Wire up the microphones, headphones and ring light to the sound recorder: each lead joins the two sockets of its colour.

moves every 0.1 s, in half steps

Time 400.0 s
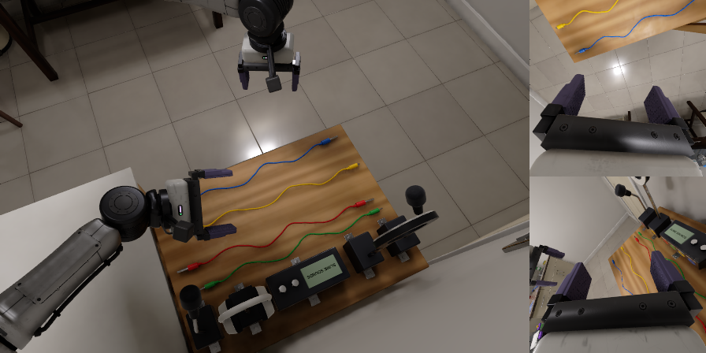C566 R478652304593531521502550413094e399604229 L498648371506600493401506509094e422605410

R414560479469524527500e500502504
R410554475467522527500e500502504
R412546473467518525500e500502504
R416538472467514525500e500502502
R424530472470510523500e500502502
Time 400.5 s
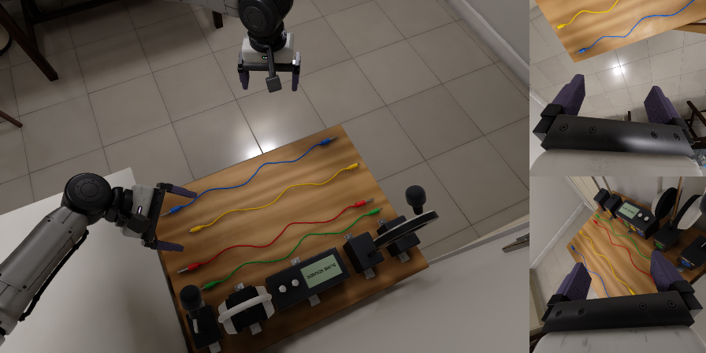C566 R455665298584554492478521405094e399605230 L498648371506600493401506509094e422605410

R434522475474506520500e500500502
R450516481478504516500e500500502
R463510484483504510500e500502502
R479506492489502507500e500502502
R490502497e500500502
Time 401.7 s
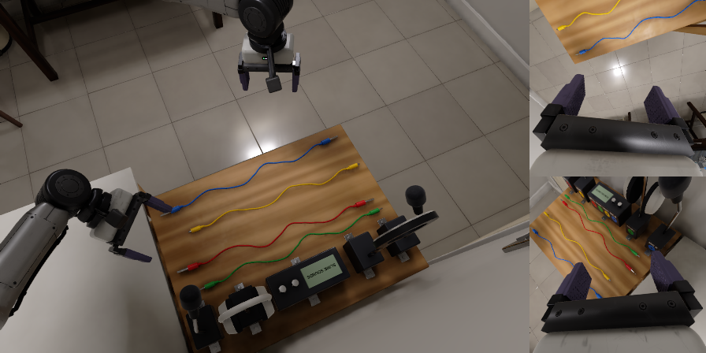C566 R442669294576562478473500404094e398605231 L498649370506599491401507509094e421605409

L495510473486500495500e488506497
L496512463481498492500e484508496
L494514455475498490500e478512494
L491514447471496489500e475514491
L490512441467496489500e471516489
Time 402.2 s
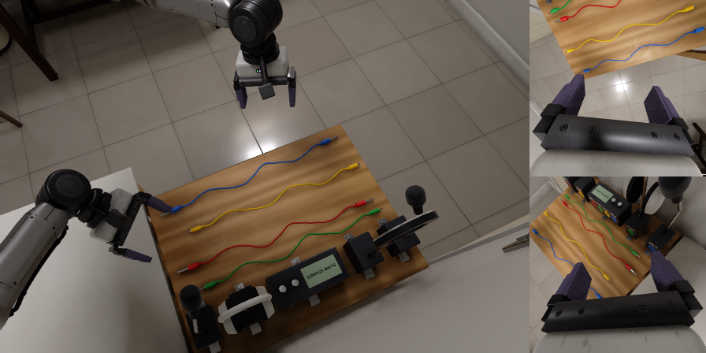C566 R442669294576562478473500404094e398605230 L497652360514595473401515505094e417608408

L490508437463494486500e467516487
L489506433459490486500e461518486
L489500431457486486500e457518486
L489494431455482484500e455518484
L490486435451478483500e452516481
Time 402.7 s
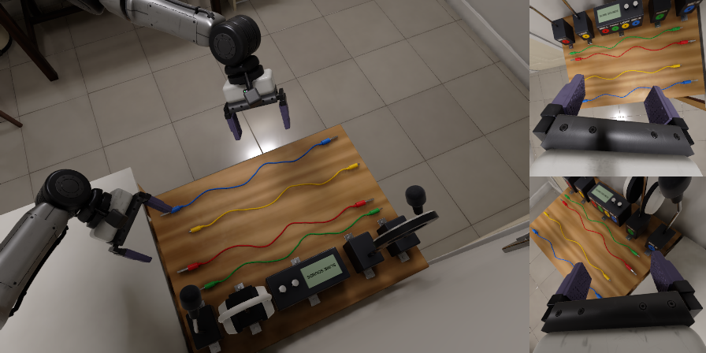C566 R442669294576562478473500404094e398605230 L494652342529577444405527487094e407612404

L488482441449474485500e446516481
L489476449449470485500e444516480
L490474459447464487500e442514478
L493472471447458487500e440512478
L491472487449454489500e438510476
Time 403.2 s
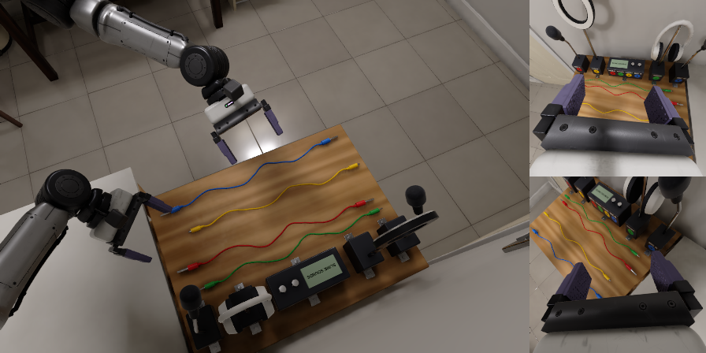C566 R442669294576562478473500404094e398604231 L492646330557541429418524448094e392616398

L490474501451450491500e436508476
L488480517454446496500e436506476
L485488533456442500500
L477496546458438502500
L466506555463434504500e434496475
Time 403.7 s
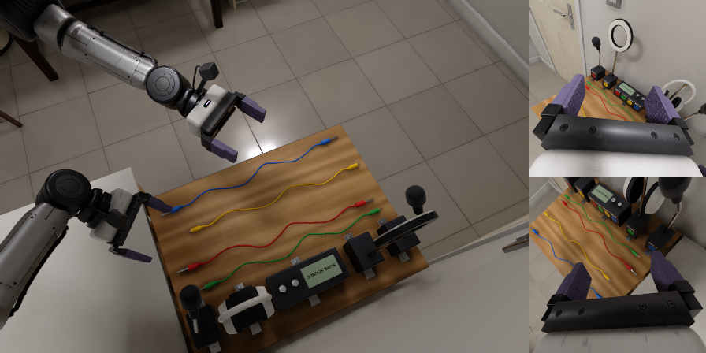C566 R442669294576562478473500404094e398605230 L488642336588514455455496411094e376617392

L458516562467434509500e434494473
L447528569471434513500e438492476
L437536572474434516500e440490476
L425542571478434518500e442488476
L413548566482434520500e444486474
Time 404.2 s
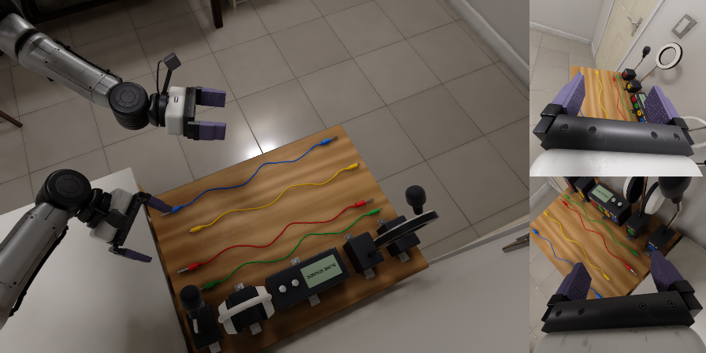C566 R442669294576562478473500404094e398605230 L473650353598520508514470406094e359615386

L403550563486438525500e446484477
L396548556489440527500e448482477
L391546548491444527500e452482479
L388542539493448527500e456482480
L388536531495452528500e460482482
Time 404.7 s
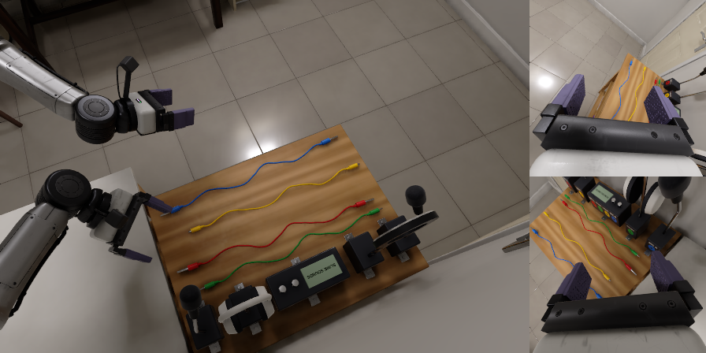C566 R442669293576562478473500404094e398605230 L445662367574544551565471430094e346610381

L391530526497458528500e463482484
L398524518499462528500e467482485
L404518515501466526500e471484487
L415512510502470522500e475486488
L427508507500476520500e479488490
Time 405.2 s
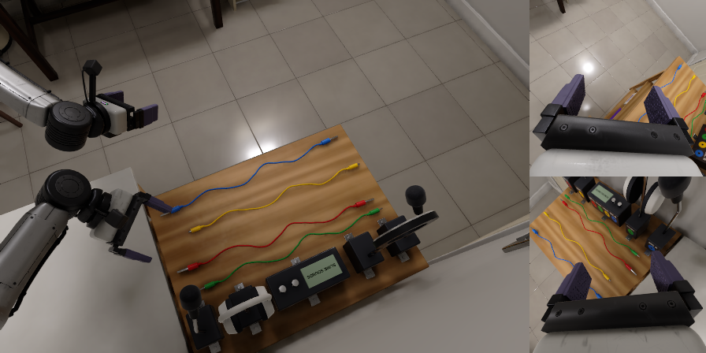C566 R442669294576562478473500404094e398605231 L419668372541558570589489456094e337605377

L437506504500480518500e483490492
L452504501501484514500e487492493
L464502500501488510500e490494495
L478500500501492506500e494496495
hold
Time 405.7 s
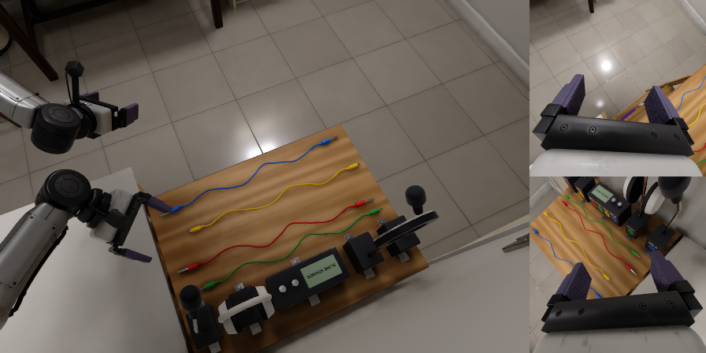C566 R442669294576562478473500404094e398605230 L407669372525562575595500469094e333603376

hold
hold
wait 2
B501500498
B502500493
B505500485
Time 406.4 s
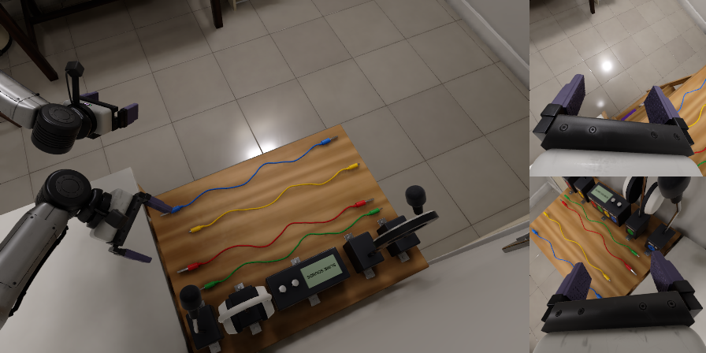C566 R442669293576562478472500404094e398605231 L407669372525561575595500469094e334603376

B508500478
B510500471
B512501465
B515501458
B518501451
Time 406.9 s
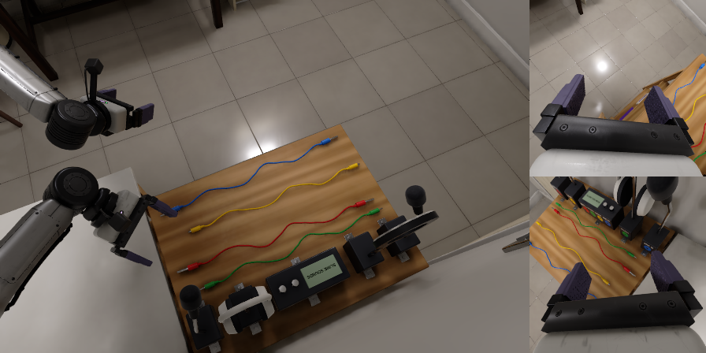C566 R444669291573562470462500408094e394605234 L418669374533561572591500458094e346603386

B521502446
B524504440
B526506435
B528507430
B530508427
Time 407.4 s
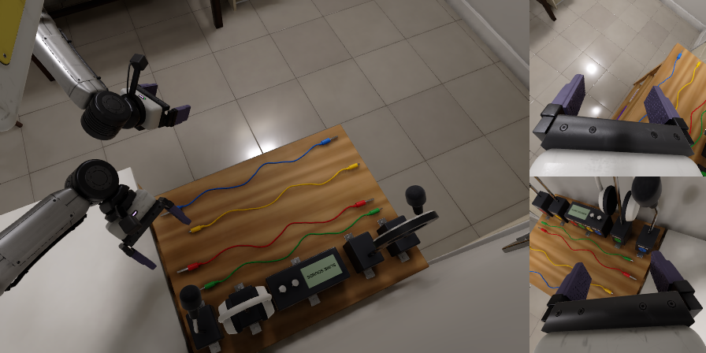C566 R449669289564562454442500418094e387605244 L442669375548561563579500439094e374603402

B532511423
B533514419
B534517416
B534520414
B534522414
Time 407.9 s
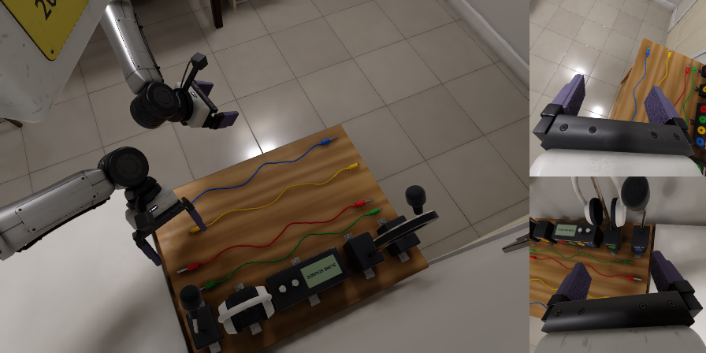C566 R454669289548562438421500439094e382605264 L473669373564561546558500419094e416603419

B534524413
B532527412
B529529412
B527530412
B525530414
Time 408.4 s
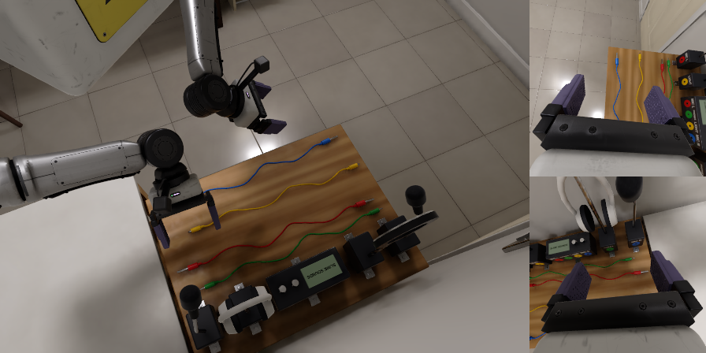C566 R459669294526562426406500467094e383605293 L503669368575561523529500404094e464603430

B522531416
B519531419
B516530422
B513529426
B511528430
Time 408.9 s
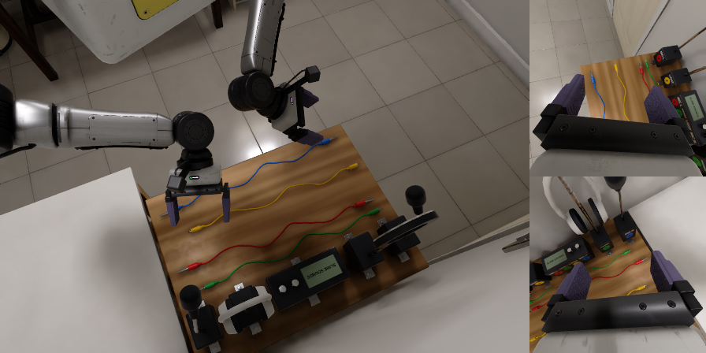C566 R463669301503562421400500495094e389605323 L526669360579561501501500400094e507603430

B509526434
B507523439
B505520444
B503518451
B502516457
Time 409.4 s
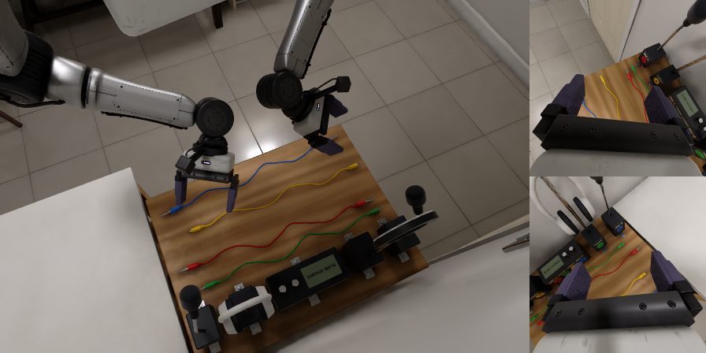C566 R464669309488562422401500515094e397605346 L538669353577561485481500402094e535603426

B501513463
B501510470
B501508477
B500506484
B499503491
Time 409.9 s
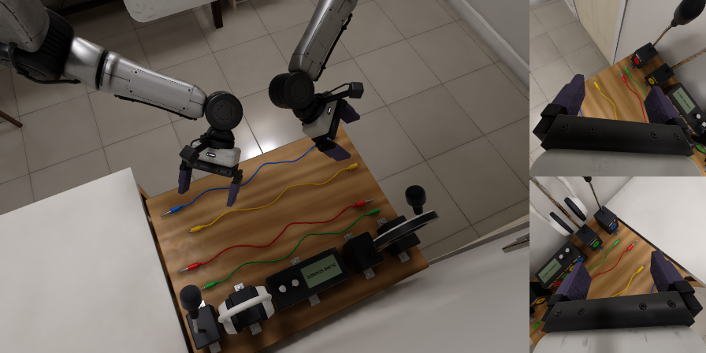C566 R465669313479562424404500527094e401605357 L543669349575561476470500405094e547603422

hold
hold
hold
hold
hold
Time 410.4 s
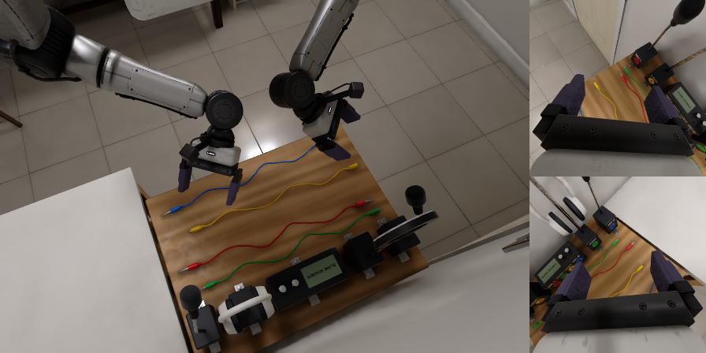C566 R465669314478562424404500527094e402605358 L543669349575561475469500405094e547603422

hold
E507500
E528500
E554500
E571500
E566500
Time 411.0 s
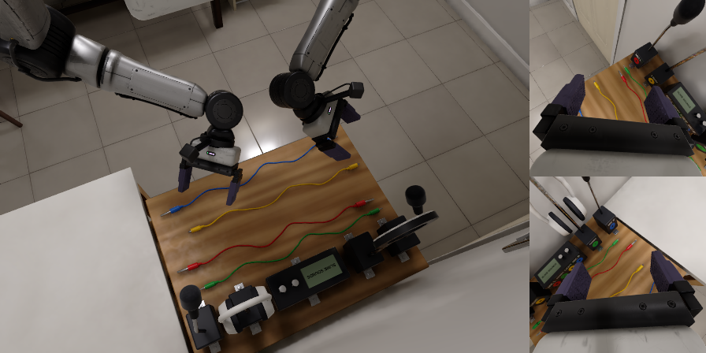C566 R465669314478562424404500527094e402605358 L543669349575561475469500405094e547603422

hold
hold
hold
hold
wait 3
R500502500 L500502500
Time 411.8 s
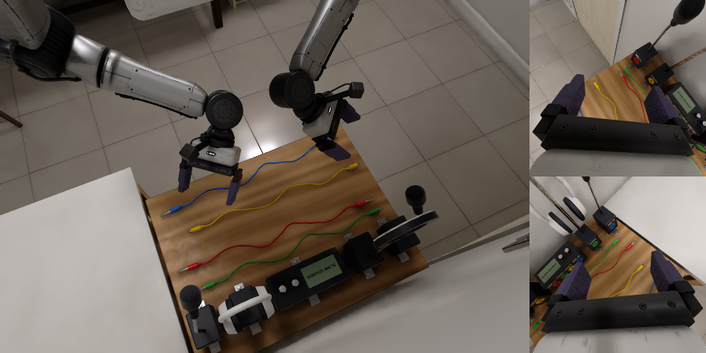C566 R465669314478562424404500527094e402605358 L543669349575561475469500405094e547603422

R500512500e500512500 L500512500e500512500
R500526500e500528500 L500526500e500528500
R500540500e500542500 L500540500e500540500
R500550500e503546499 L500550500e499546497
R500554500e504546500 L500554500e497546497
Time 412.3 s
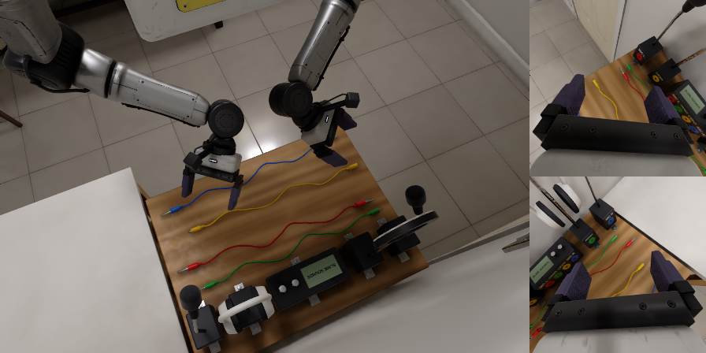C566 R465678314478562424404500527094e402612357 L543679349575561475469500405094e547611422

R500548500e503544499 L500548500e499544497
R500542500e500542500 L500542500e500542500
R500542500e500542500 L500542500e500542500
R500542500e500542500 L500544500e500542500
R500540500e500542500 L500542500e500542500
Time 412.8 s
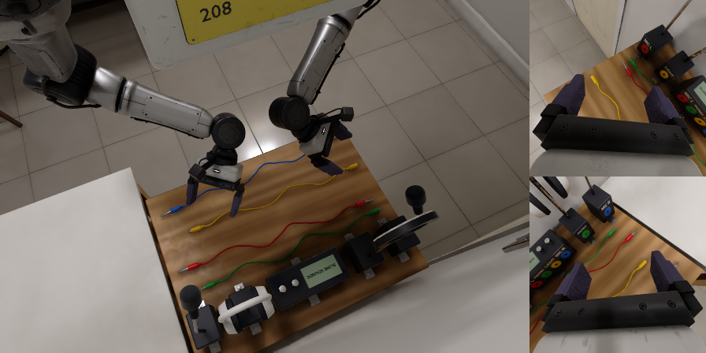C566 R465689314478562424404500528094e402623357 L543689349575561475469500405094e547622422

R500540500e500542500 L500540500e501542503
R500538500e497542501 L500536500e501542503
R500528500e495538502 L499526502e502536505
L500512500
hold
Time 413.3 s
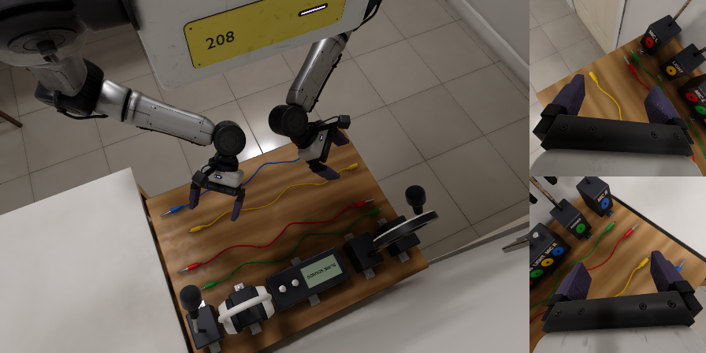C566 R465696314478562424404500528094e402633358 L543697349575561475469500405094e547631422

R500500500
L500502500
hold
R501502498 L500502500
R500504491500504500500 L505504493500496500500
R501508478500510500496 L514508484500492500496
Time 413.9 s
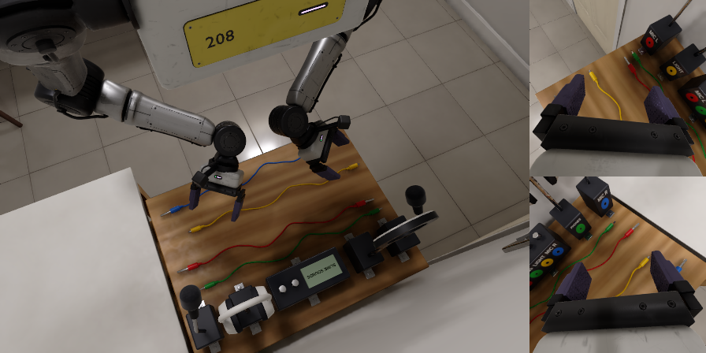C566 R465697313477562425404500528094e402632357 L544697349575561476470500405094e547631422

R502516461499516502500 L522514470501488498500
R504522447499522502473 L530522461501482498473
R505528434499528502500 L538528449501478498500
R505532428497534501460e561532470 L542530444499474497460e487534435
R504532432497536501460e565532465 L543530447500472496460e487534431
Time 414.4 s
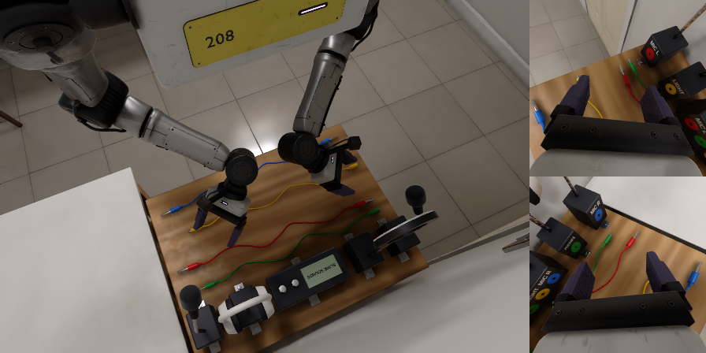C566 R465702301463561429411499545081e414638353 L551702340579560487483501401081e543638410

R503528438497534503464e565526467 L539528451500472496465e484528432
R503524444496532505500e565522467 L534524458500474496500e484524432
R504522445494530504500 L532522457501476494500e489520432
R506520446494528504500 L531522459501478494500e490520432
R506522452494526504500 L526522461501478494500e490516434
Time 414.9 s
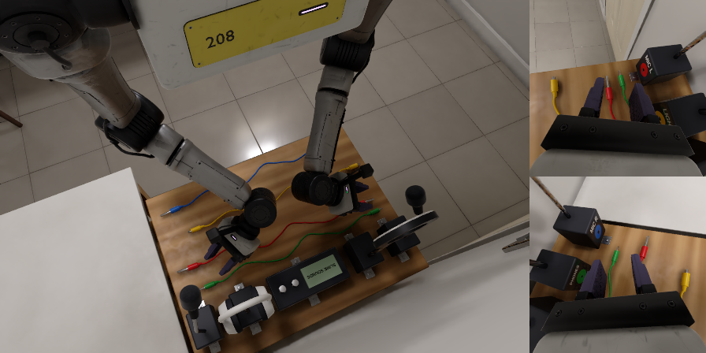C566 R466709284441556442430499571041e430644344 L561709326583556508509501400041e540644392

R506522466497522503500 L519522471500482496500e491512441
R505520478497516503500 L514520478500484496500e493506451
R502516490499512502500 L507516490499490497500
R499512497500508500500 L501510498498492499500
L499506502500496500500
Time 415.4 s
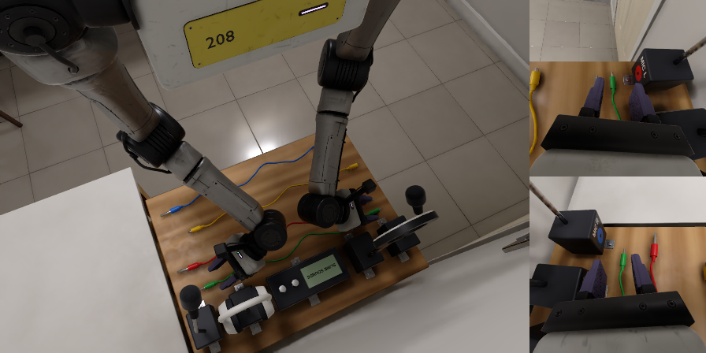C566 R467714278432553450440500580041e440646338 L564714321583553518521500402041e538646382

R501502503
hold
hold
hold
R498504499500502500476 L502504501500500500476
R495506496 L505506502
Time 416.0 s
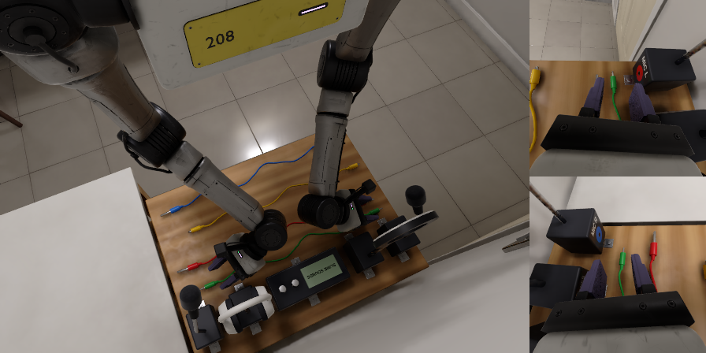C566 R467714279431553450441500581041e440646338 L564714322583553519523500403041e538646381

R492512494499504502500 L510512502500502500500
R488516493499506502500 L514516504
R486520492500506500500 L515520505500502500500
R488520493500504500500 L514522504
R489522495500504500500 L509522504
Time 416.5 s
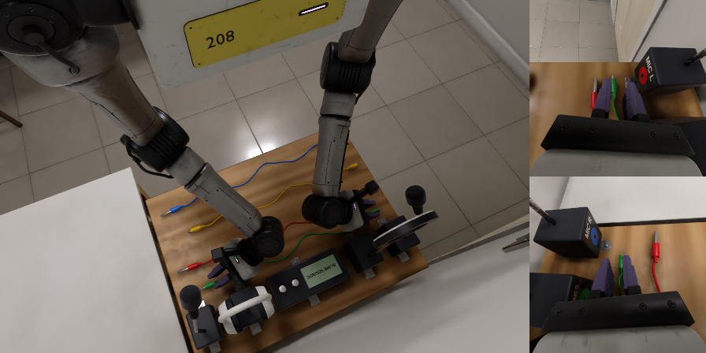C566 R465718277429553453445500583017e442646335 L567718322583553518521500402022e539646380

R493522497 L506522501
R497522497 L504522500
R499520497 L502520501
R498516499 L502516501
R499510502 L502510501
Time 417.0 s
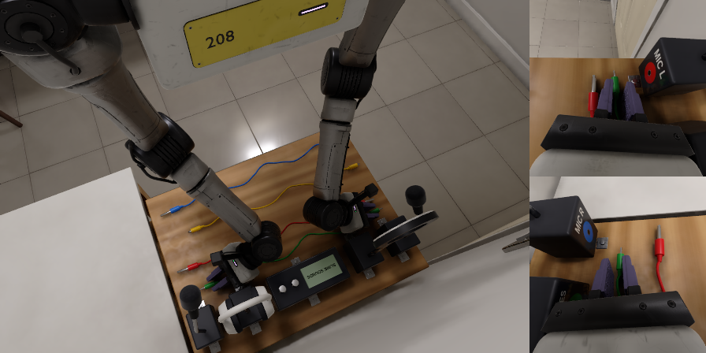C566 R463724276429553454446500584017e444646332 L569724323583553518521500402017e539647377

hold
R500508500501500498483 L502508501499500502483
hold
hold
hold
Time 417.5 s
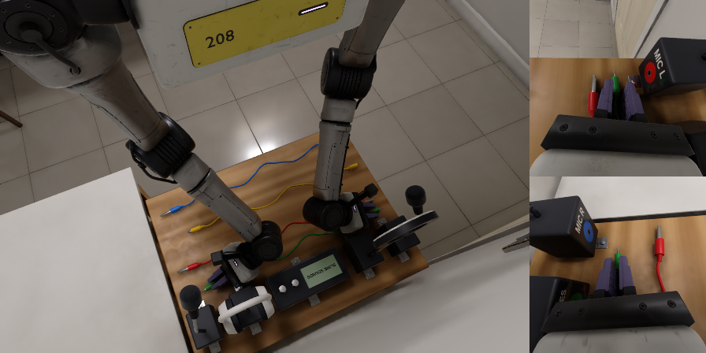C566 R463724276428552454446500584006e445646332 L569724323583553518521500402016e539647377

hold
R497508501 L502508501
hold
hold
R497502501501498498500 L501502503499504502500
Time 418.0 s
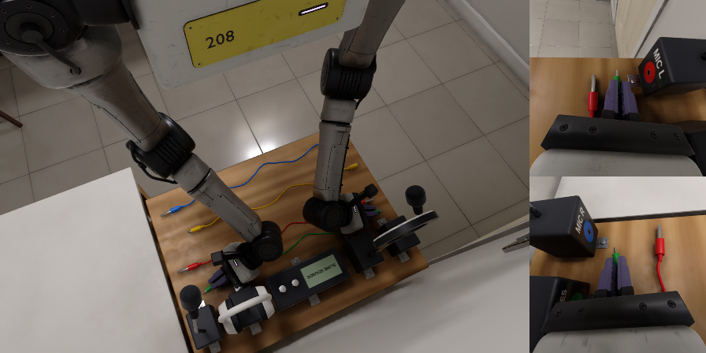C566 R463724276428552454446500584005e445646332 L569724323583553518521500402005e539647376

R497492503501494498500 L498492504499506502500e510500517
R493476510501490498500e460498522 L490474509499512502500e512496538
R492458518503484497500 L480456511501516503500
R488444527503478497500 L464446517499524506500
R487436534504472495500 L456438520499530506500
